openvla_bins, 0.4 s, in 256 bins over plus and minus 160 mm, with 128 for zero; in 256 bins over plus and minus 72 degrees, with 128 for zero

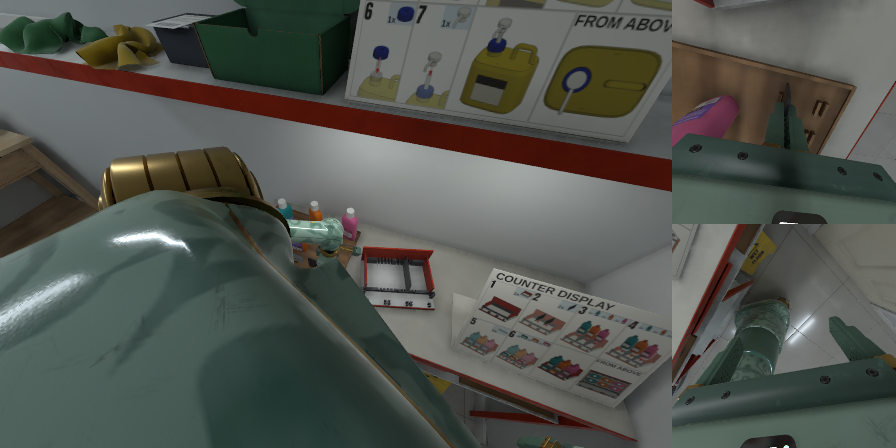R 399 464 402, 0 62 78, 55 66 -52, 110. L -18 157 807, 0 62 78, -39 72 -58, 3. Base. Head 57 51. Camera 791, 0 -62 -78

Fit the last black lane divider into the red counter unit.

128 128 128 128 128 128 255 142 116 111 128 120 118 0 128 128 128 128 128
